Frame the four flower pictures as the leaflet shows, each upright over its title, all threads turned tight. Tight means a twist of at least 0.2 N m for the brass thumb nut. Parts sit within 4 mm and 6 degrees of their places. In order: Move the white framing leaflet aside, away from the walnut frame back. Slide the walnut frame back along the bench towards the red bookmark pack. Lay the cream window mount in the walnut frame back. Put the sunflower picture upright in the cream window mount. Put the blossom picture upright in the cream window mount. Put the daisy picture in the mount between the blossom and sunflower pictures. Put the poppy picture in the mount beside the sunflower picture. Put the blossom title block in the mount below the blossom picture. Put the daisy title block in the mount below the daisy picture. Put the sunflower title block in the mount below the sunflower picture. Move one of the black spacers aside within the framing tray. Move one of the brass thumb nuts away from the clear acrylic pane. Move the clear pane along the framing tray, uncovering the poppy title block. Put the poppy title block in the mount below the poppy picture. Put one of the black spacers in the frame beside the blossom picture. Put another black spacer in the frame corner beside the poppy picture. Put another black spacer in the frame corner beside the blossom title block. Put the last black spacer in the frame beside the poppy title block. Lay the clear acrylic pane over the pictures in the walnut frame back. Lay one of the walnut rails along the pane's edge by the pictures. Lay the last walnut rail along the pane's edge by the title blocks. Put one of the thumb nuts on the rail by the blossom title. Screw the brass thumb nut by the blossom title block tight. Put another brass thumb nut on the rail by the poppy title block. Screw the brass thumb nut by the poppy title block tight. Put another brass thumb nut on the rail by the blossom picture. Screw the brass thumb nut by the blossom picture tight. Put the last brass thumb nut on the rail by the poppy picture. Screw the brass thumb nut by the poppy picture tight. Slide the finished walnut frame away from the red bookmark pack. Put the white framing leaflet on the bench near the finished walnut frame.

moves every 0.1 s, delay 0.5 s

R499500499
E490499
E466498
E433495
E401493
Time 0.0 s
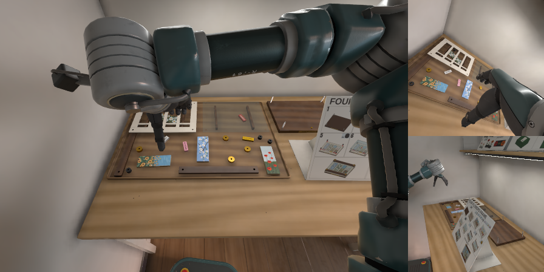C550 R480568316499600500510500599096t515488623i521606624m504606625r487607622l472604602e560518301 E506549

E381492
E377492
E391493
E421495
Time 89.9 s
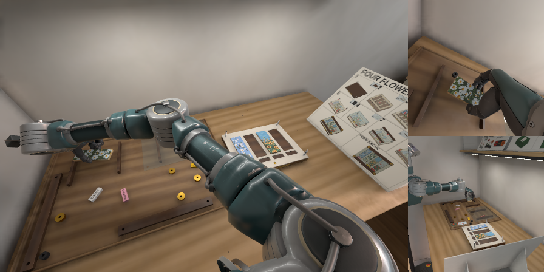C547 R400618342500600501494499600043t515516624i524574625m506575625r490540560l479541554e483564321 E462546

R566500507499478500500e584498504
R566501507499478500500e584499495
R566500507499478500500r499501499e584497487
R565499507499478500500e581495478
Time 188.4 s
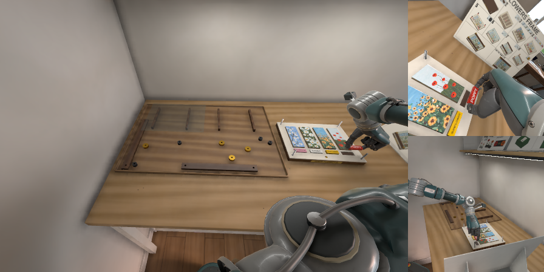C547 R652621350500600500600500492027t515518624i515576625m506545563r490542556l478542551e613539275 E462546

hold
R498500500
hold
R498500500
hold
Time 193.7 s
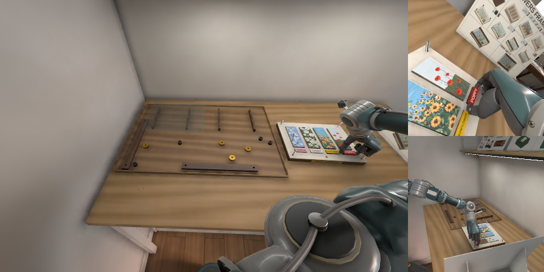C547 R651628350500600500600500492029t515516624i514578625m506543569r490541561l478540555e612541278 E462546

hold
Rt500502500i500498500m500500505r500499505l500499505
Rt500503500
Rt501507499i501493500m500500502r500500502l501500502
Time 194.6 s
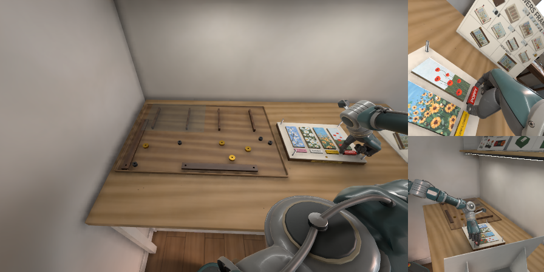C547 R652628350500600500600500492029t515517624i515579625m506543573r490540565l478539559e612541278 E462546

Rt501500500i500501500l500500501
Rt500499500i500502500
Rt500499500l500500501
hold
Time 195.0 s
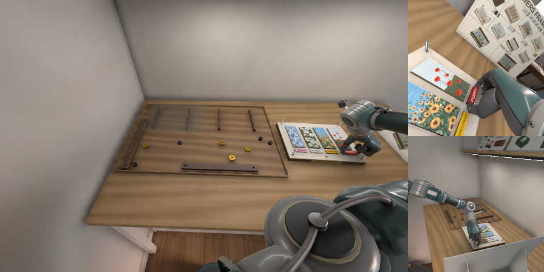C547 R652628350500600500600500492026t515519624i515578625m506543570r490540562l479539556e612541278 E462546

hold
hold
Ri501502500
R500500499
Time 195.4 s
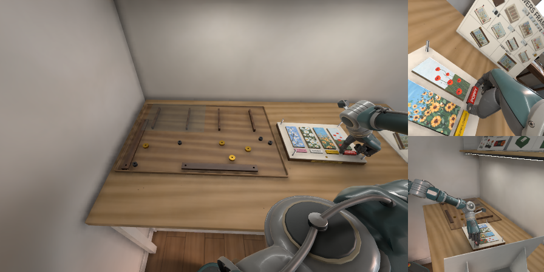C547 R651628350500600500600500492029t515517624i515579625m506543571r490540563l479539557e612541278 E462546

hold
Ri500502500
hold
Rt500501500i499498500m500500503r500500503l500499503
Rt500502500
Rt500507500i500493500m500501501r500501500l500500501
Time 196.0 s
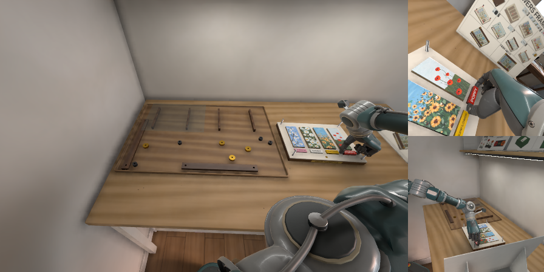C547 R652628350500600500600500492029t515517624i516580625m506543571r490540563l479540557e612541278 E462546

Rt501511498i501489499m500500497r500500497l501500497
Rt500511498i501489499
R498500500t500511498i501488498m500500497r500500497l501501497
R498501501t500507499i501491499m500500498l500500499
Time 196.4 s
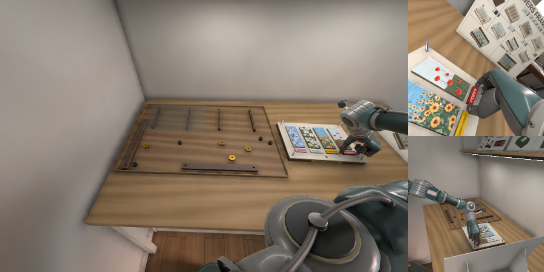C547 R652628350500600500600500492029t515517624i516580625m506543572r490540564l479539558e612541278 E462546

Rt500502500i500497500m500500501r500500501l500500501
Rt501499500i500501500
Rt501498500i500502500
Rt500497500i500502500
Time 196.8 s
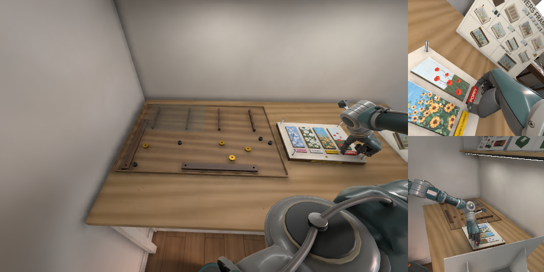C547 R652628350500600500600500492024t515521624i515577625m506543571r490540563l479539557e612541278 E462546

Rt500498500
hold
hold
hold
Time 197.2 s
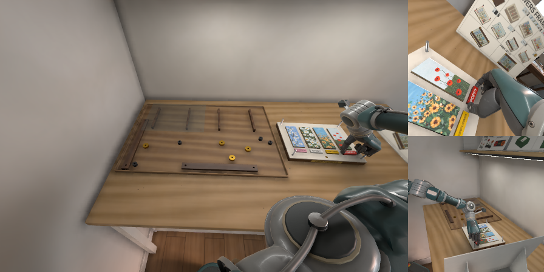C547 R652628350500600500600500492026t515520624i515579625m506543571r491540563l479539557e612541278 E462546

hold
R497500500i501502500
R495500500
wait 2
R500500500i500499500
R501500500i500498500
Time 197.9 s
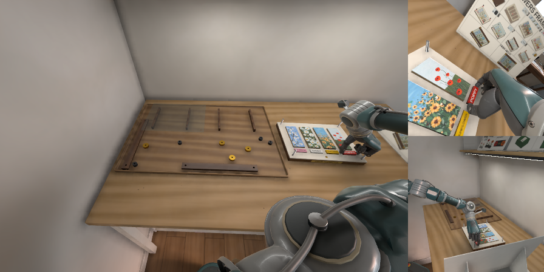C547 R652628350500600500600500492028t515518624i515579625m506543571r491540563l479539557e612541278 E462546

hold
hold
hold
R498500500
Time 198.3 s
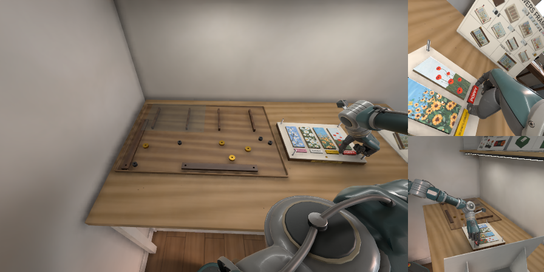C547 R651628350500600500600500492030t515518624i515582625m506543571r491540563l479539557e612541278 E462546

R497500500
R497500500i500499501
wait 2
R500501499
hold
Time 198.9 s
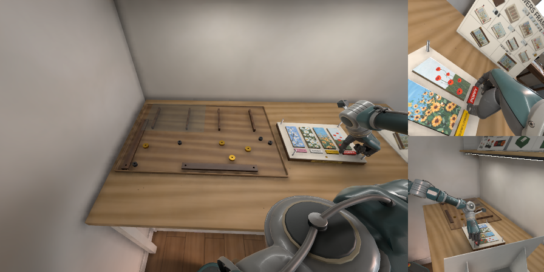C547 R651628350500600500600500492029t515518624i515580625m506543571r491540563l479539557e612541278 E462546

hold
Ri500498499
hold
hold
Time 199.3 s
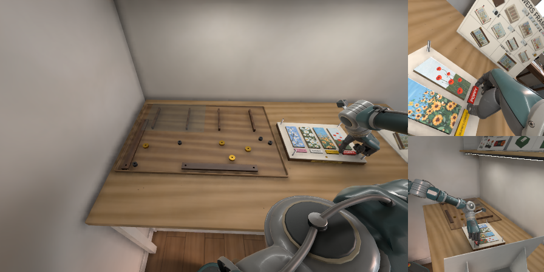C547 R651628350500600500600500492029t515518624i515581626m506543571r491540563l479539557e612541278 E462546

R498500500i501499500
R497500500
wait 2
Ri500498500
R499500499
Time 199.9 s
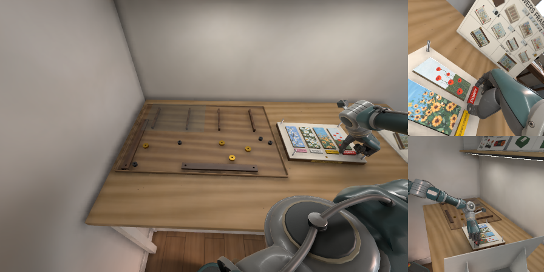C547 R651628350500600500600500492029t515518624i515580625m506543571r491540563l479539557e612541278 E462546

hold
hold
R499489499
R499477499
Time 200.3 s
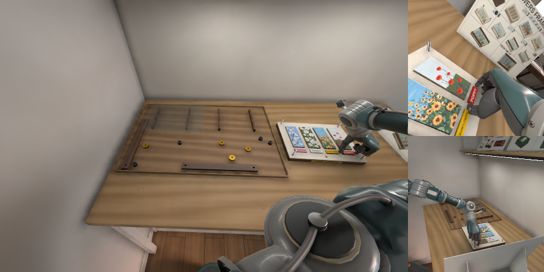C547 R651628350500600500600500492029t515518624i516580625m506543571r491540563l479539557e612541278 E462546

R499471499t500498500m500500501r500500501l500500501
R499474500t500497500i499500500m500500502r500500502l500500502
R499484500m500500502
R499494500
Rm500500501r500500501
hold
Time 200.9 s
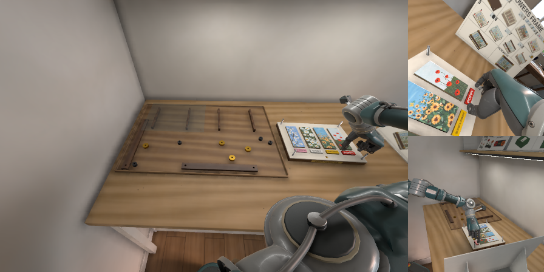C547 R651622350500600500600500492028t515518624i516579625m506543571r491540563l479539557e612540276 E462546

Rt500499501
Rt500497501i501504501m500500504
Rt500489502i503513502m499502521
Rt500481500i505518501m498523542
Rt500479498i506520498m500555544
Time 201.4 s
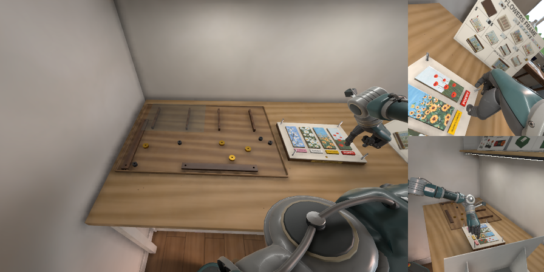C547 R651616350500600500600500492031t515515624i515579625m506543574r491540566l479539559e613538274 E462546

Rt500485497i506513497m501553526
Rm502536507
Rm501516499
hold
hold
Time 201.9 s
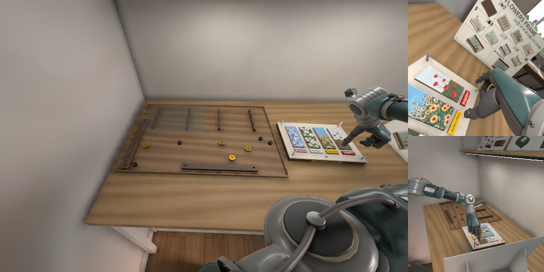C547 R651616350500600500600500492061t515499625i519596627m505555610r491540566l479539559e613538274 E462546

R487493501500495500500t500510502i500497500m500495500
R474488502500489500500t500516501i500491500m500488500e502498490
R459487503500482500500t500516501i500491499m500487500
R448490505500477500500t500512500m500487500
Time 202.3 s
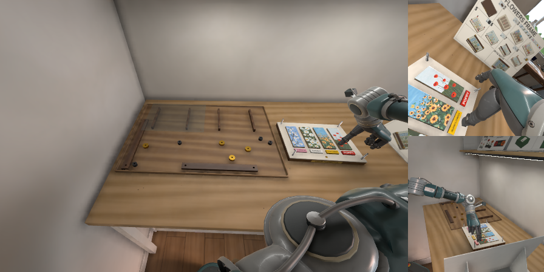C547 R651616350500600500600500492096t515488623i523603625m506604625r491540566l479539559e613538274 E462546

R440493505500473500500t500512500i501493499m500488500
R436496506500471500500t500513500i501488500m500488500
R434498506500470501500t500512500i500486500m500488500
R434499507500470501500t500510500i500487500m500488500
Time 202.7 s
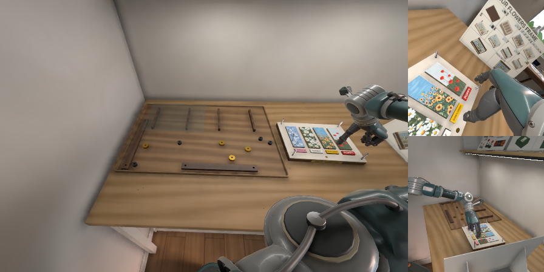C547 R644613351500600500600500503080t515501624i523595627m506597625r491540566l479539559e613537271 E462546

R434500507500471501500t500499500i500495500m500496500e501504504
R434500506500471501500t501503500i500498500m500499500r499500499
R435500506500470501500t501500500i500499500m500498500r499500500
R434500506500470500500t500504500i500496500m500495500
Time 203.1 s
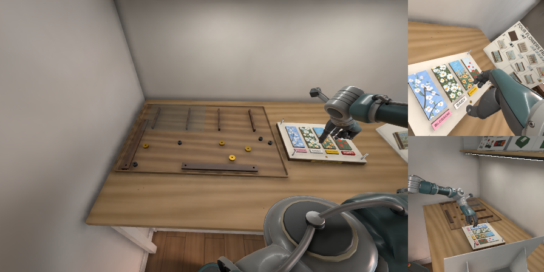C547 R618611354501600500591499542051t515516624i524583625m506581625r491540566l479539559e613534266 E462546

R434500506500470500500i500496500m500496500
R434500506500470501500i500499500m500499500
R435500506500471501500t500507499i499498500m500498500r500501499l500500499
R435499506500471501500t500501500i499500500m500499500r500501500l500500501
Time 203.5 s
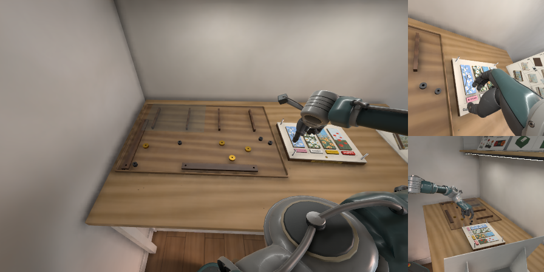C547 R590611357500600500564500577038t515521624i524575625m506574625r490540565l479539559e613534268 E462546

R435499506500470501500t500499500i500499500m500500501r500500501l500500501e490517532
R435500506500470501500m500501500e488519534
R435500506500471500500e484522538
R435499506501471500500i500499500
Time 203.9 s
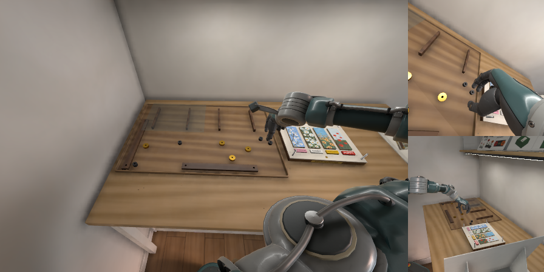C547 R566611359501600500530500596032t515524624i524571625m506570625r490540566l479539559e612537277 E462546

R435499506501471501500
R435500505500470501500
R436502505500470501500
R437505505500471501500
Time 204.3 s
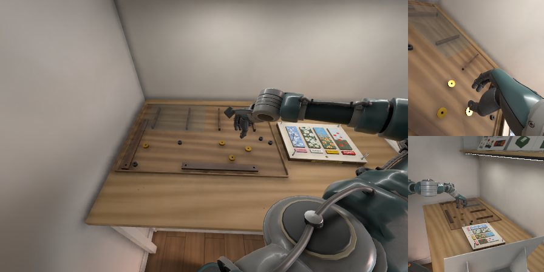C547 R535611363500600500480501598030t515525624i524570625m506570625r490540566l478539560e608543291 E462546

R440511505501473501500
R445516504501475500500
R456520503501480500500
R467522502501485501500
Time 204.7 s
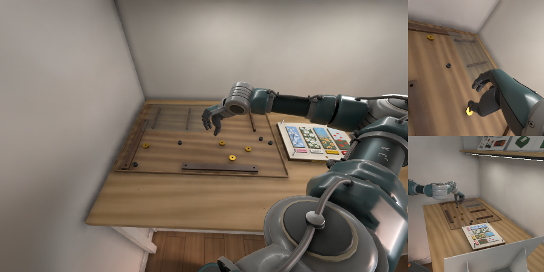C547 R510611365501600500445501584030t515525624i523569625m506570625r490540566l478539560e598554308 E462546

R481522501501491501500
R491518499500495500500e491505504
R497510499
R499503499
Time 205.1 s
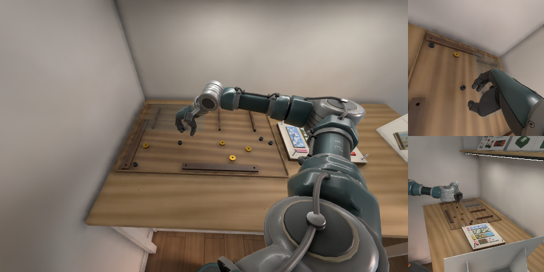C547 R482617368501600500414501551030t515525624i523569625m506570625r490540566l478539560e581564323 E462546

hold
hold
hold
hold
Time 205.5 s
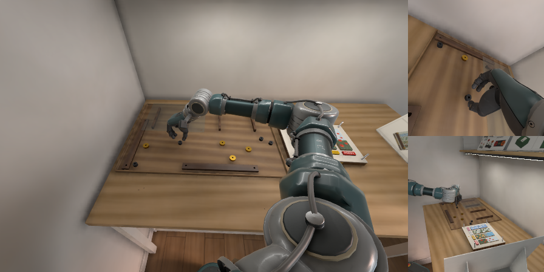C547 R475625369500600500409501541030t515525624i523569625m506570625r490540566l478539560e572569327 E462546

hold
R501499498
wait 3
R500506499
R501512499
